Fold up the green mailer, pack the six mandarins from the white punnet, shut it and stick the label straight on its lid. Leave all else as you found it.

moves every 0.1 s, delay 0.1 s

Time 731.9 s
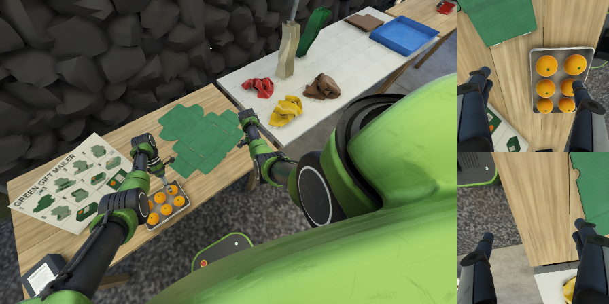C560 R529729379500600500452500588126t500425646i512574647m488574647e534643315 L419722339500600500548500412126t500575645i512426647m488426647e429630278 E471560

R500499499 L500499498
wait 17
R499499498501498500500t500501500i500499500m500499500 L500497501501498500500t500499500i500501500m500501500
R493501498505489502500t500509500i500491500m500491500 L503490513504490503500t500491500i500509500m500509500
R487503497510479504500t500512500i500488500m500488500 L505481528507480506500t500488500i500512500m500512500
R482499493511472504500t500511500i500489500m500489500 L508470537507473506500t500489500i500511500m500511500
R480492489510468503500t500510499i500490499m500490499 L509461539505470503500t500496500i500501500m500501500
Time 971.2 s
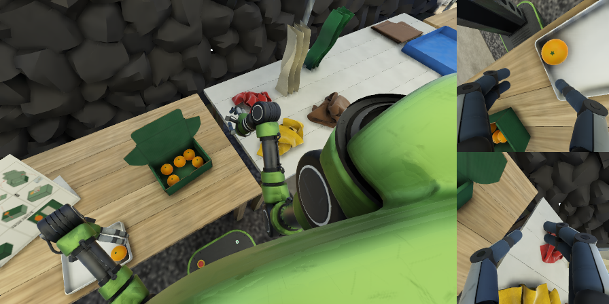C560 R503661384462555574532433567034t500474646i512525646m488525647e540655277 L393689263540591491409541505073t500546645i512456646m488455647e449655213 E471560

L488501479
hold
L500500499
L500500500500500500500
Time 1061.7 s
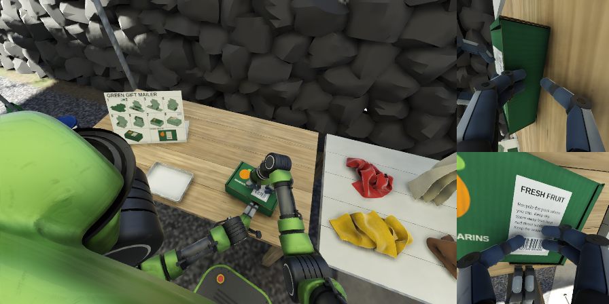C552 R537699346520598497595480478025t500479629i512521631m488520631e549645258 L526709327547550573473587458024t500521645i512480647m488480646e429652254 E532552

R496485491
R498480494
R499483497t500505498
R500491498t500508496
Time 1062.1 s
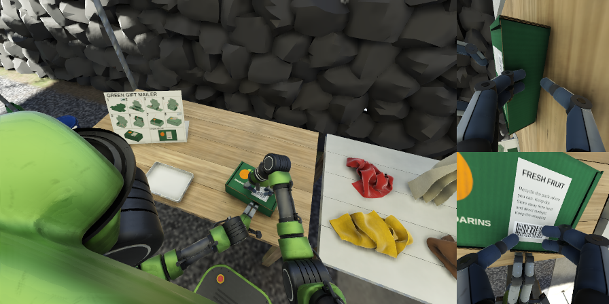C552 R536695344520598496596479479033t500470634i512521631m488520631e548646256 L526708327547550573473587458024t500521645i512480647m488480646e429652254 E532552

hold
hold
Rt500502499
R502497498t500497499i500504499m500505500 L499499498t500504500i500496499m500496500
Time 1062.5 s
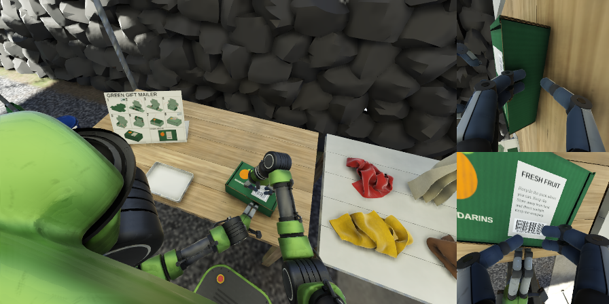C552 R536693343520598495596479479026t500478630i512521631m488520631e548646257 L526709327547550573473587458024t500521645i512480647m488480646e429652254 E532552

R508487494t500491500i500510500m500510500 L494495492t500510500i500489499m500490500
R516475490501501500500t500491500 L487490485500500501500t500510500i500490500
R525467488503502500500 L479484483498498503500
R532464488505504500500m500503500 L473481486497496506500
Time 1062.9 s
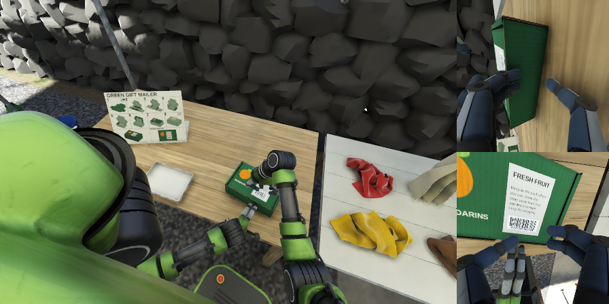C552 R540686341520598497595479478043t500469630i512530631m488529631e550647255 L522706324546551573472586457043t500531645i512471647m488471647e424650253 E532552

R537465489507506500500 L468478491495493511500
R540466489508507500500 L464476496493491514500
R541466489508508499500 L462474499492490516500
R539468490508507499500 L462475500492490516500
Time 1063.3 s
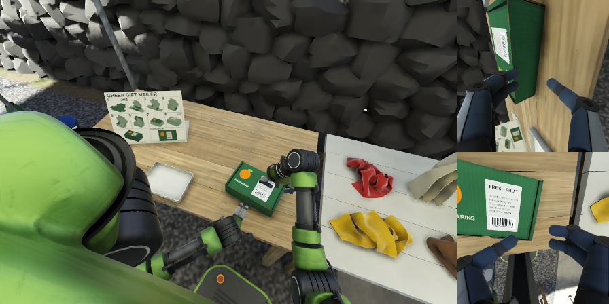C552 R554673338520598504593482468045t500469630i512530631m488530631e555649250 L509698322531563572464577448044t500532645i512470647m488470647e422648250 E532552

R526477493505505499500 L474482499495492512500
L487491499
R503497498
hold
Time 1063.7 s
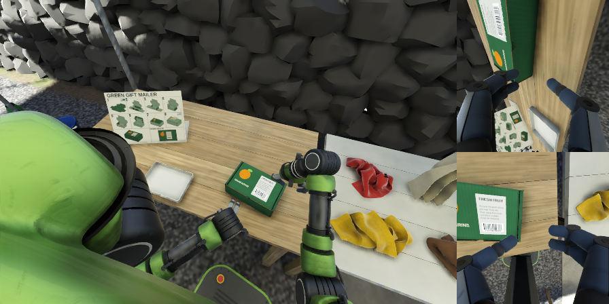C552 R561668336521597508592483464045t500469630i512531631m488530631e556650249 L502693322519568570460571442044t500532645i512470647m488470647e423649250 E532552

hold
hold
L500499499
hold
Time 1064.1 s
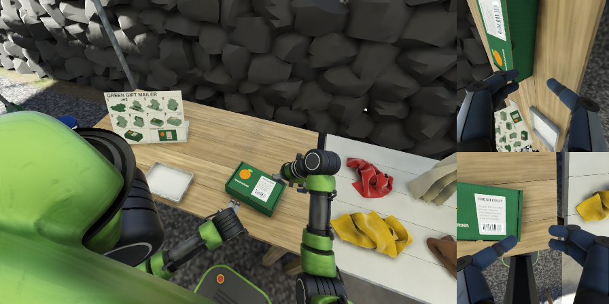C552 R561668336521597508592483464045t500469630i512531631m488530631e556650249 L502694322519568571460571442044t500532645i512470647m488470647e424649250 E532552

hold
hold
hold
hold
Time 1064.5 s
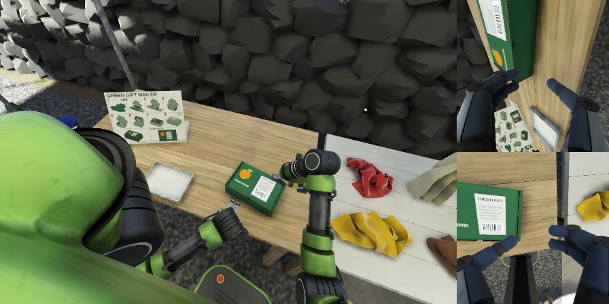C552 R561668336521597508592483464045t500469630i512531631m488530631e556650249 L502693322519568571460571442044t500532645i512470647m488470647e424649250 E532552

done
